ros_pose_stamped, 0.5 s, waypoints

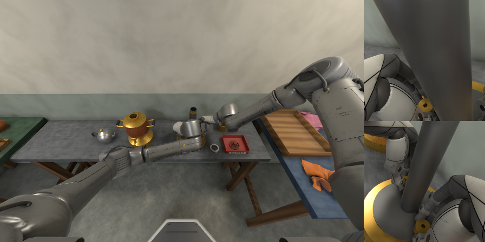R 638 -118 53, -20 17 -96, 65 76 0, 17, tips 16 34 134, 25 67 136, 6 68 136, -11 63 131. L 637 -9 54, 20 -18 -96, -65 -76 1, 18, tips 16 -34 134, 25 -68 135, 6 -70 135, -11 -64 131. Base. Head 0 46. Camera 137 -1 684, 69 0 -72, 0 -100 0
right_pose: {position: {x: 0.6380, y: -0.1175, z: 0.0535}, orientation: {x: -0.342, y: -0.930, z: -0.045, w: 0.126}}
right_gripper: {position: 0.0173}
right_thumb: {thumb_x: 0.0158, thumb_y: 0.0339, thumb_z: 0.1342}
right_index: {index_x: 0.0251, index_y: 0.0666, index_z: 0.1357}
right_middle: {middle_x: 0.0064, middle_y: 0.0683, middle_z: 0.1358}
right_ring: {ring_x: -0.0115, ring_y: 0.0631, ring_z: 0.1312}
left_pose: {position: {x: 0.6368, y: -0.0093, z: 0.0542}, orientation: {x: 0.930, y: -0.342, z: 0.126, w: 0.050}}
left_gripper: {position: 0.0180}
left_thumb: {thumb_x: 0.0159, thumb_y: -0.0344, thumb_z: 0.1344}
left_index: {index_x: 0.0250, index_y: -0.0677, index_z: 0.1351}
left_middle: {middle_x: 0.0061, middle_y: -0.0695, middle_z: 0.1351}
left_ring: {ring_x: -0.0114, ring_y: -0.0644, ring_z: 0.1310}
base: {forward: 0.0000, left: 0.0000, turn_left: 0.000}
head: {pan: 0.000, tilt: 0.800}

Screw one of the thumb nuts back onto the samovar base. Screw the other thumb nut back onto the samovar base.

right_pose: {position: {x: 0.6359, y: -0.1163, z: 0.0521}, orientation: {x: -0.424, y: -0.896, z: -0.055, w: 0.123}}
right_gripper: {position: 0.0009}
right_thumb: {thumb_x: 0.0169, thumb_y: 0.0519, thumb_z: 0.1286}
right_index: {index_x: 0.0231, index_y: 0.0556, index_z: 0.1316}
right_middle: {middle_x: 0.0065, middle_y: 0.0618, middle_z: 0.1328}
right_ring: {ring_x: -0.0115, ring_y: 0.0626, ring_z: 0.1312}
left_pose: {position: {x: 0.6372, y: -0.0090, z: 0.0542}, orientation: {x: 0.896, y: -0.423, z: 0.121, w: 0.060}}
left_gripper: {position: 0.0020}
left_thumb: {thumb_x: 0.0170, thumb_y: -0.0497, thumb_z: 0.1296}
left_index: {index_x: 0.0238, index_y: -0.0586, index_z: 0.1326}
left_middle: {middle_x: 0.0065, middle_y: -0.0651, middle_z: 0.1333}
left_ring: {ring_x: -0.0114, ring_y: -0.0638, ring_z: 0.1310}
base: {forward: 0.0001, left: 0.0000, turn_left: -0.001}
head: {pan: 0.005, tilt: 0.799}
